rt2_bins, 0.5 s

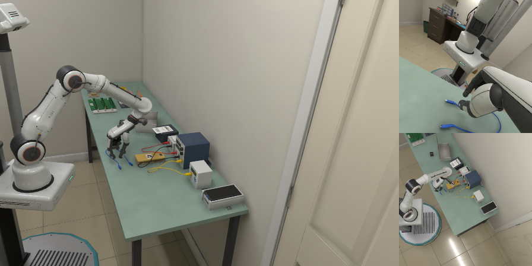R 388 269 65, 3 -13 -99, -92 -38 3, 0, tips 23 58 176, 22 94 178, 9 62 105, -15 57 94, -30 55 85. Base. Camera 762 -1201 962, 3 90 -44, 100 1 9

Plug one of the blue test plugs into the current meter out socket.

0 133 120 118 131 136 144 255 128 128 128 128 128 128 128 128 128 128 128 128 128 128 128 128 128 128
